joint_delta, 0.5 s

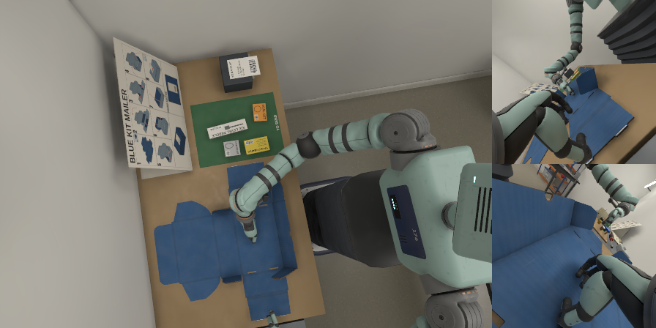R joints 42 16 -28 72 91 -92 -31, 486 -39 -2, 1 1 -100, 0 100 1, 25, tips 13 13 90, 13 66 91, 5 36 62. L joints 34 45 -18 70 139 -104 -52, 471 266 60, -1 -33 -94, 2 94 -33, 25, tips 13 -13 90, 14 -66 92, 5 -37 62. Torso joints 312. Base. Camera 516 -92 1209, -5 -15 -99, -98 18 2

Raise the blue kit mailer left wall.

R495494498482487511486508t505496503i497508504m500500500 L504476448522333557510500t500499500i500500500m500500500 B500500500
